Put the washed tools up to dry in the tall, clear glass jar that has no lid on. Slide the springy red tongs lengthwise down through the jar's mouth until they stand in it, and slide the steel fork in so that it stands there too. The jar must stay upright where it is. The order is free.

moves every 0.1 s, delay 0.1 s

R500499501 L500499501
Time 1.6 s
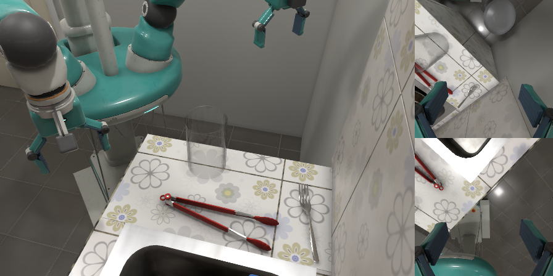C545 R438616352500600500414500450096e394566409 L536598425500600500586500550096e500558484

L498503495499501499500
L496511486497503498500
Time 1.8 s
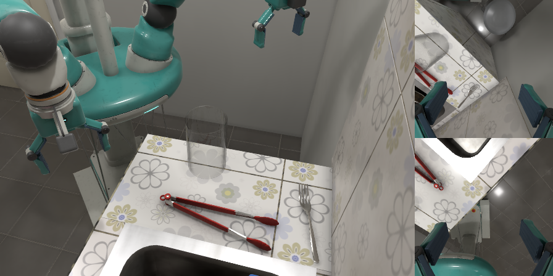C545 R438617352500600500414500450096e394566409 L537599424500600500586500550096e500558484

R499498500 L496520476494507497500
L498527468492510496493
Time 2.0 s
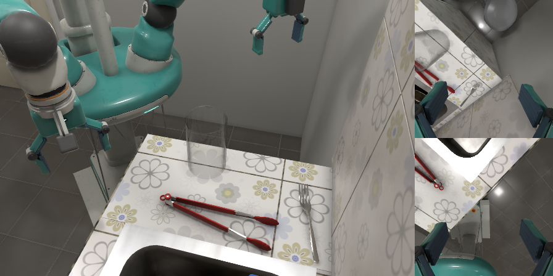C545 R438617352500600500414500450096e394566409 L536602420502600497588500547096e500558483

L500531464490511495500
L503533464489512495477
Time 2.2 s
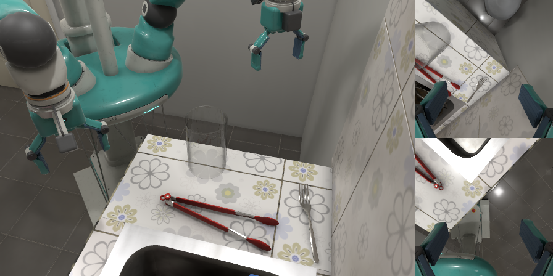C545 R438616352500600500414500450096e394566409 L535609413505599490592500540096e500559482

L506533465489512496500
L509534466489511496468
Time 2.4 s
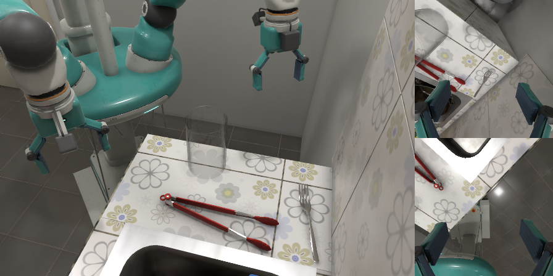C545 R438616352500600500414500450096e394566409 L536617405507598482595499531084e500560480

L511536468489511497500
L512536469489511498486
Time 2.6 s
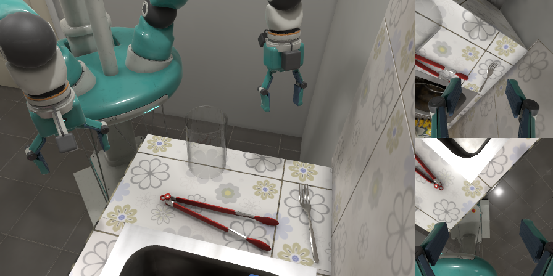C545 R438616352500600500414500450096e394566409 L538625397507596474597499523058e502563477

L514537471489510498500
L516538474489510498500
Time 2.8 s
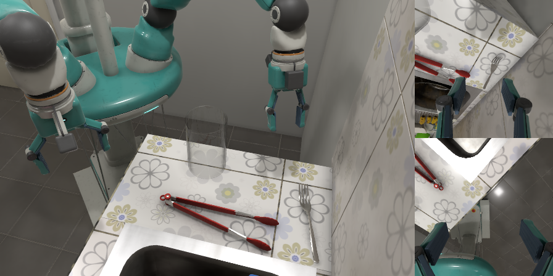C545 R438616352500600500414500450096e394566409 L541633390506594466599499515050e504568474

L518539477489509499500
L519539480490508500500
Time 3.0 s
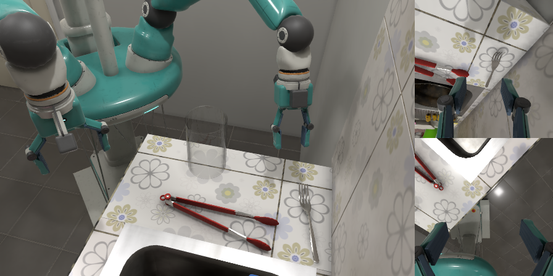C545 R438616352500600500414500450096e394566409 L545642384504591458600499508050e508573471

L519537485492507500500
L517533490493506500500
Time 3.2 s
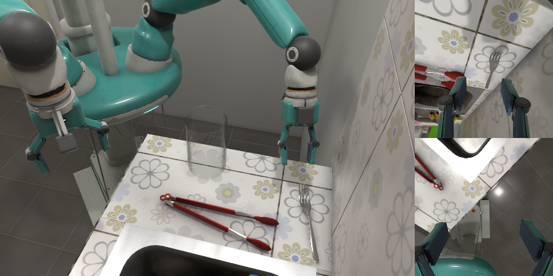C545 R438616352500600500414500450096e394566409 L549651380501588452600500502050e511580468

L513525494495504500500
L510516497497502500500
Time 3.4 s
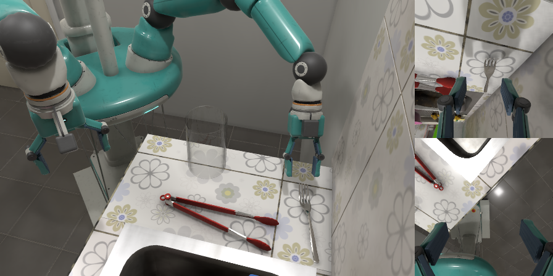C545 R438617352500600500414500450096e394566409 L552658378499586449600500498050e514587466

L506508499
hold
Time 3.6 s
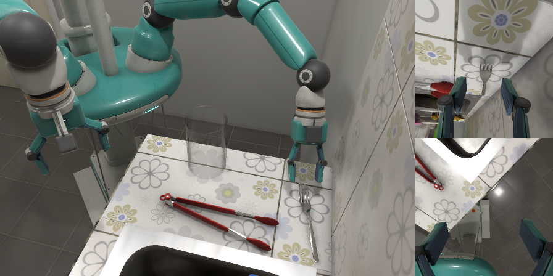C545 R438616352500600500414500450096e394566409 L554662378498585447600500497050e516591465

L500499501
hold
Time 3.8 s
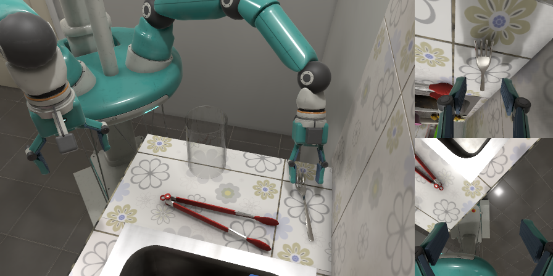C545 R438616352500600500414500450096e394566409 L555662377498585447600500497050e516593465

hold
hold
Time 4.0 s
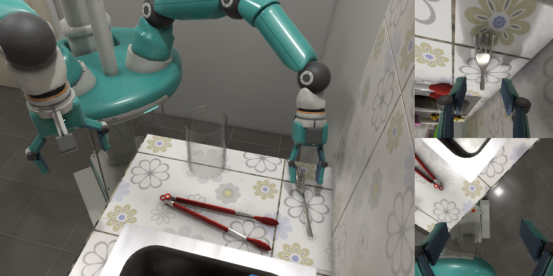C545 R438616352500600500414500450096e394566409 L555662378498585447600500497050e516592465

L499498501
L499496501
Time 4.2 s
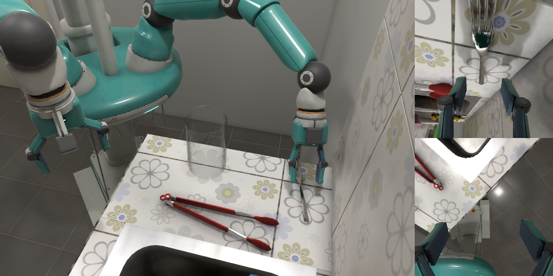C545 R438616352500600500414500450096e394566409 L555662378498585447600500497050e516592465

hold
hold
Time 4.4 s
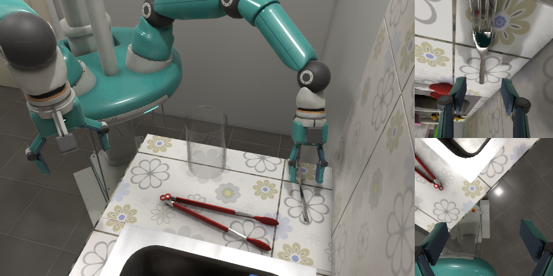C545 R438616352500600500414500450096e394566409 L555661378498585447600500497050e516592465

hold
L498499508
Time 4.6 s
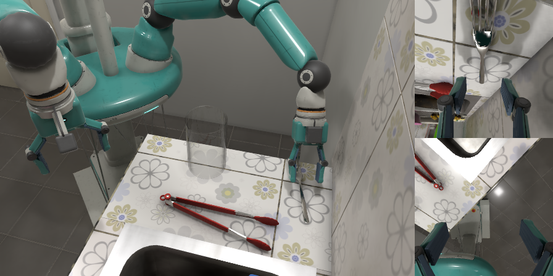C545 R438616352500600500414500450096e394566409 L555661378498585447600500497050e516592465

L498499518499500500500
L500497530
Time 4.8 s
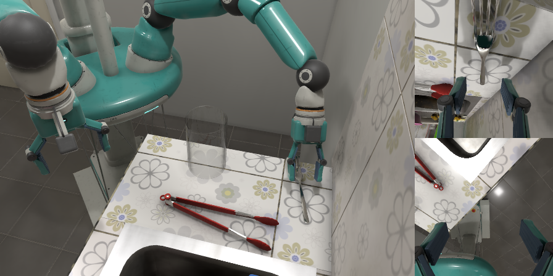C545 R438617352500600500414500450096e394566409 L554662380498585447600500497050e516591466

L501497539500499500500
L500500538
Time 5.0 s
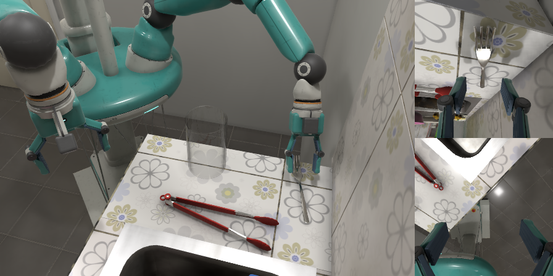C545 R438616352500600500414500450096e394566409 L554661387499584446600500497050e517585471

L499503532
L499503523
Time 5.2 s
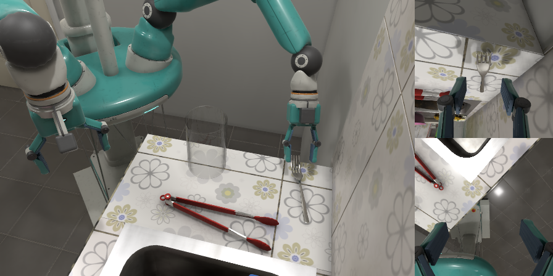C545 R438616352500600500414500450096e394566409 L554662395499584446600500498050e518580478

L499503515
L499501508
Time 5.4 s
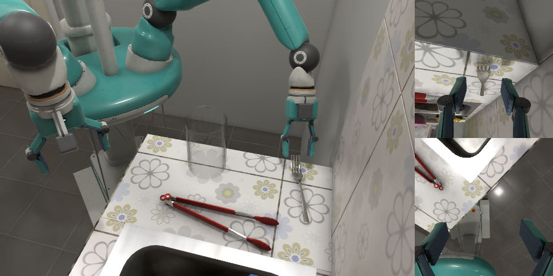C545 R438616352500600500414500450096e394566409 L554663400499584446600500498050e519578481

L500499503
hold
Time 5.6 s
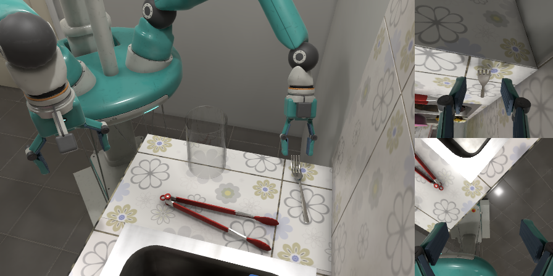C545 R438616352500600500414500450096e394566409 L554663401499584446600500498050e519577482

hold
hold
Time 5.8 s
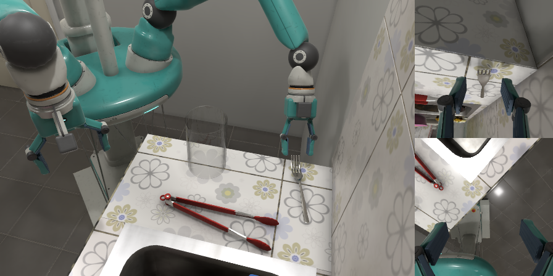C545 R438616352500600500414500450096e394566409 L554663401499585447600500498050e519577482

L500499500500500500490
L500501500
